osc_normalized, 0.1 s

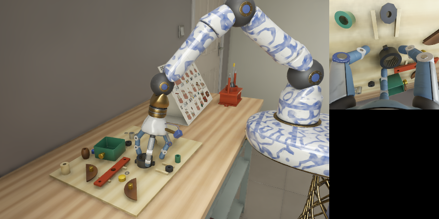R 479 373 34, 12 17 -98, 56 80 21, 74, tips 0 -45 147, 39 23 147, -39 22 146. Base. Camera 78 971 475, 46 -81 -35, -87 -49 -2

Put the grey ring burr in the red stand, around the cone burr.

[0.000, 0.000, 0.000, 0.000, 0.000, 0.000, 0.01, 0.000, 0.018, -0.001, -0.023, -0.005, 0.000, 0.015, -0.007, 0.000, 0.000, 0.000, 0.000]
